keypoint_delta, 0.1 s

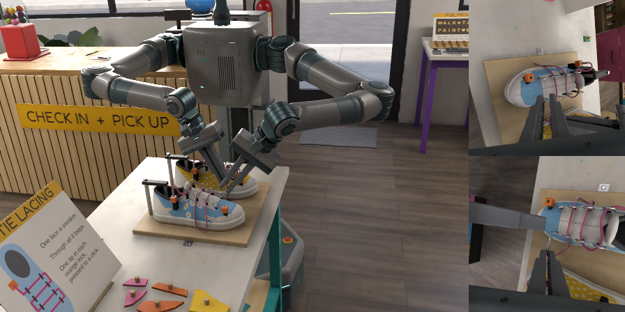R -68 638 1165, 42 90 -15, -88 44 19, 5. L -57 622 1098, -58 80 16, -77 -60 21, 12. Base. Camera 1574, -3 43 90, 100 6 0

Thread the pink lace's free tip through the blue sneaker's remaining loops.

R497517503495502496503498493 L497510498502499502502499502 B500500500
